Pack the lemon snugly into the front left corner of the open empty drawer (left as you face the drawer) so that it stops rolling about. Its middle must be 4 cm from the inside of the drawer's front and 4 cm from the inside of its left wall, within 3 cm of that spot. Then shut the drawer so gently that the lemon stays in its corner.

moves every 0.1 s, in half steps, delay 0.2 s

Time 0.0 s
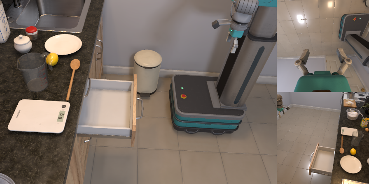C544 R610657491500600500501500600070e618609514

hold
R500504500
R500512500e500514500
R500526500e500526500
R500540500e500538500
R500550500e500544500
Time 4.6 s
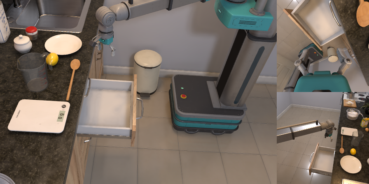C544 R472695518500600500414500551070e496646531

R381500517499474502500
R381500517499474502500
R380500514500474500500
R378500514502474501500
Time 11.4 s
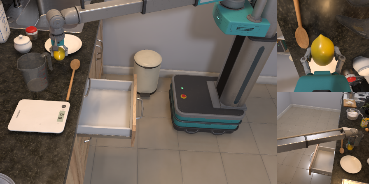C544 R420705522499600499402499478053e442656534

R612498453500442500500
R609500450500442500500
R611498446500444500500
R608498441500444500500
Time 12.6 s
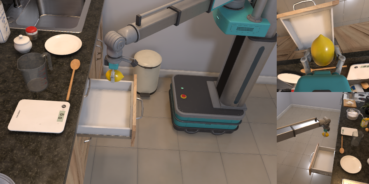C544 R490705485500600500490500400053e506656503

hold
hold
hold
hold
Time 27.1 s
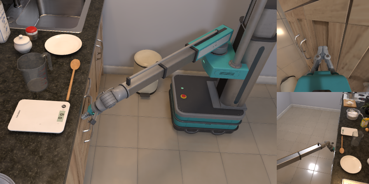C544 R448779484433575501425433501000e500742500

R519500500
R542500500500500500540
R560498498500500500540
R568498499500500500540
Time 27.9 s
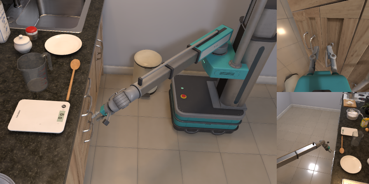C544 R466779484433575501426433501025e515742501

R520500499
hold
R500500500
hold
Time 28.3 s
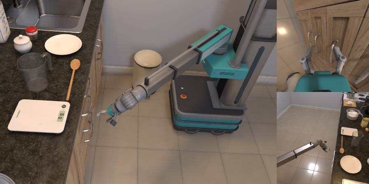C544 R474778484433574501426433501059e524742501

hold
hold
hold
hold
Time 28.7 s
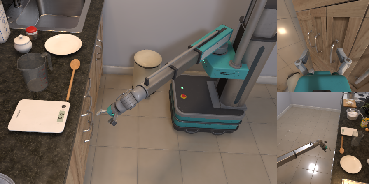C544 R474779484433574501426433501069e524742501

hold
hold
hold
hold
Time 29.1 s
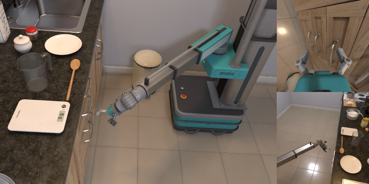C544 R474779484433574501426433501069e524742501

hold
hold
hold
hold
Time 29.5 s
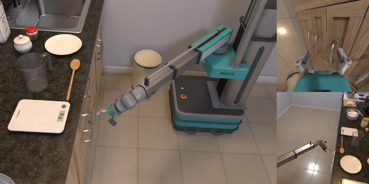C544 R474779484433574501426433501069e524742501

done
